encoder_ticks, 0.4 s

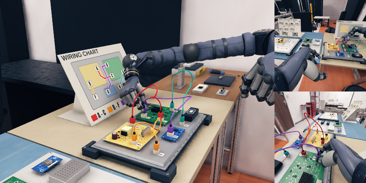R joints 79 19 -78 45 127 -67 -28, 644 -34 76, -41 41 -81, 62 78 8, 0, tips 18 36 124, 16 56 125, 7 45 62, -10 43 56, -22 42 51. L joints 107 86 -85 90 126 -75 7, 474 406 273, -11 -57 -81, -98 21 -1, 37, tips 15 -11 124, 15 -83 126, 7 -44 74, -10 -41 66, -22 -40 59. Torso joints 635. Camera 774 829 425, -12 -94 -31, -99 13 0
2945,2268,1157,2562,3494,1286,1733,0,18,36,124,16,56,125,7,45,62,-10,43,56,-22,42,51,3266,3025,1084,3070,3478,1193,2123,37,15,-11,124,15,-83,126,7,-44,74,-10,-41,66,-22,-40,59,635

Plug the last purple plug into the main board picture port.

2940,2251,1164,2526,3498,1265,1700,0,18,59,115,20,34,115,7,45,62,-10,43,56,-21,41,51,3265,3022,1083,3067,3478,1192,2123,37,15,-11,124,15,-82,126,7,-44,73,-10,-41,66,-21,-40,59,634
